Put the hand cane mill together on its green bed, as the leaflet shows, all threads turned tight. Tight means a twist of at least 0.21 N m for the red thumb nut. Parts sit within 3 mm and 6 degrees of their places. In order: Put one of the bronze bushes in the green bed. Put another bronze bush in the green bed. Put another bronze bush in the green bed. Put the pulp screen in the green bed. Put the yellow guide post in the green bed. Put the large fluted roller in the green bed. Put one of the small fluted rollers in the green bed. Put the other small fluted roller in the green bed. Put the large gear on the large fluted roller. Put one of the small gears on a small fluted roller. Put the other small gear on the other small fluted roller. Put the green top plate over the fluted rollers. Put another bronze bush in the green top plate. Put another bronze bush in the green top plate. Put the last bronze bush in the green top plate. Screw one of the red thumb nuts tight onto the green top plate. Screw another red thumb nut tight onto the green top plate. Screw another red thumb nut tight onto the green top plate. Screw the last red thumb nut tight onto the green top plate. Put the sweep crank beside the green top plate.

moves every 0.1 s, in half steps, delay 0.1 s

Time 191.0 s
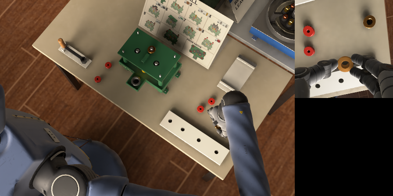C574 R556911338500600501558500419025t500476676i515524678m485524678e563788236

R439428553498530500500e507472554
R435438561500532500500e507468562
R427448565500530502500e505454576
R425456567498530502500e503454588
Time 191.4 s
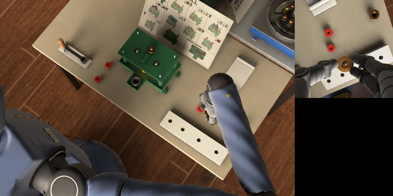C574 R541895352501600501536500407025t500476676i515524678m485524678e565778251

R423460569498532502500e498458592
R423462569500532500500e492448592
R421462567500530500500e491450588
R421462567500530502500e489466586
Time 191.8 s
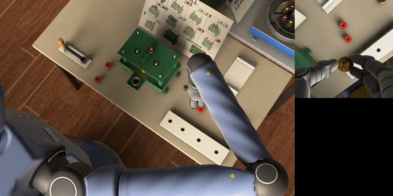C574 R524887367501600500514500401025t500476676i515524678m485524678e563767273

R423462567500532502500e487478586
R425464567500532500500e478462590
R423464567500530500500e470448592
R423462569500530500500e468456589
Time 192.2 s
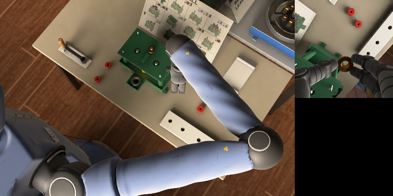C574 R510881379501600500493500400025t500476676i515524678m485524678e560761288

R423462567500530502500e471472582
R423466567500530502500
R421470567502532500500
R421476569502530500500
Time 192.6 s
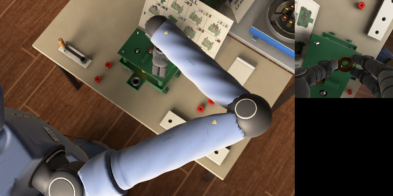C574 R492873396500600500467500406025t500476676i515524678m485524678e550752313

R419488569500524500500e461498587
R417500569500518500500e448482591
R421516565500510500500e442476589
R431526557e453496577
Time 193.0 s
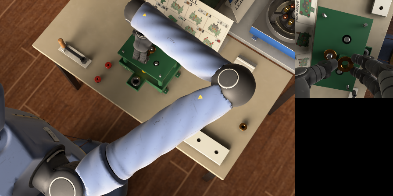C574 R475873411501600499454500411025t500476676i515524678m485524678e539748334

R453536537e475520552
R476536518502500502500e494528526
R492520504
hold
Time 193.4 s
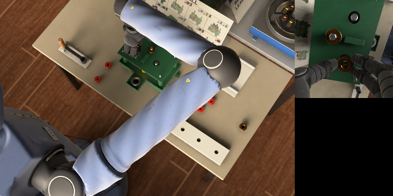C574 R469880416500600499453499412025t500476676i515524678m485524678e534751342

hold
hold
hold
hold
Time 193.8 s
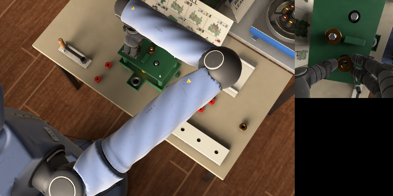C574 R468880416500600500454500411025t500476676i515524678m485524678e535752342

R500500498
R502502498
R500504498
R498504500
